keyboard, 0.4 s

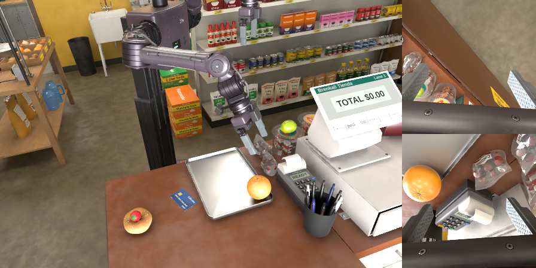R 147 555 766, 40 89 -23, 48 1 88, 100. L 168 328 1168, 0 100 0, 46 0 89, 110. Camera 698, -4 55 83, 100 8 0

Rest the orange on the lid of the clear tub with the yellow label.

R> a51 f24 s65 k3 e3 l5 L> a1 s1
